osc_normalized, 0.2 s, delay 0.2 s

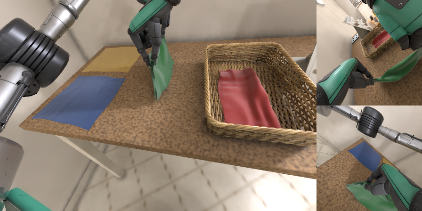R 528 190 927, 0 0 -100, -18 98 0, 0, tips 16 41 125, 20 53 126, 7 45 63, -10 43 56, -22 42 51. L 700 222 929, 9 1 -100, -18 98 0, 0, tips 13 -38 126, 17 -50 125, 6 -45 63, -10 -43 56, -22 -42 51. Base. Head 22 28. Camera 241 34 1096, 59 33 -73, 35 -93 -14

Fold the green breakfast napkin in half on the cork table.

[0.000, 0.000, 0.000, 0.000, 0.000, 0.000, 1.00, 0.000, 0.000, 0.000, 0.000, 0.000, 0.000, 0.000, 0.000, 0.000, 0.000, 0.000, 0.000, 0.000, 0.000, 0.000, 0.000, 0.000, 0.000, 0.000, 0.000, 0.000, 1.00, 0.000, 0.000, 0.000, 0.000, 0.000, 0.000, 0.000, 0.000, 0.000, 0.000, 0.000, 0.000, 0.000, 0.000, 0.000, 0.000, 0.000, 0.000, 0.000, 0.000]
